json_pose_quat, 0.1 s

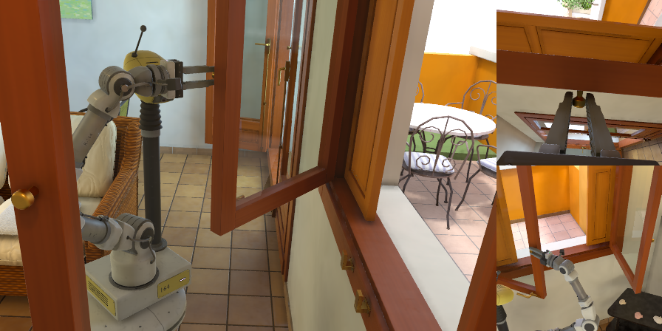R 236 119 1500, 19 98 0, 0 0 -100, 20. Camera 1052 -615 1719, -64 67 -38, 71 70 5
{"arm": {"position": [0.236, 0.119, 1.500], "rotation": [0.705, -0.703, 0.066, -0.066], "gripper": 0.020}}

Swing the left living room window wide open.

{"arm": {"position": [0.236, 0.121, 1.500], "rotation": [0.705, -0.703, 0.063, -0.064], "gripper": 0.000}}
